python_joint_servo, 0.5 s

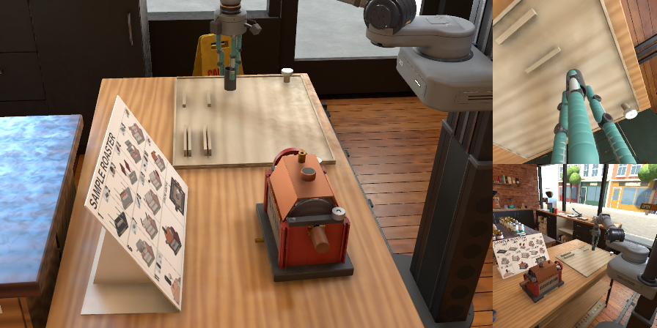R joints 3 40 71 44 -21 77 -74, 590 -353 85, 0 1 -100, 16 -99 -1, 39. Torso joints 874. Base. Camera 740 1409 877, -10 -83 -54, -99 11 2
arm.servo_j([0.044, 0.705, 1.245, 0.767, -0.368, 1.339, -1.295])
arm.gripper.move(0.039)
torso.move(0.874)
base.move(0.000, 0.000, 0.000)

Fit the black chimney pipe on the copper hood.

arm.servo_j([0.013, 0.732, 1.231, 0.789, -0.365, 1.326, -1.287])
arm.gripper.move(0.030)
